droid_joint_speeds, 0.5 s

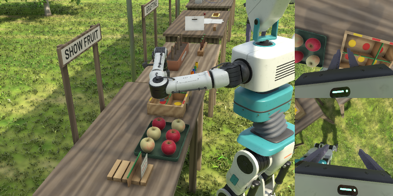R joints -10 132 27 103 -47 92 -152, 377 -341 326, 0 0 -100, 0 -100 0, 128. L joints 74 58 -66 103 83 -101 -78, 459 311 111, 1 0 -100, 87 -49 1, 28. Torso joints 380. Base. Camera -846 1275 926, 74 -50 -45, -57 -82 -4

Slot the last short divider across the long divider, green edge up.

[0.00, 0.00, 0.00, 0.00, 0.00, 0.00, 0.00, 0.00, -0.22, 0.79, 0.12, 0.36, 0.18, 0.19, 0.15, 0.78, 0.000, 0.000, 0.000, 0.000]
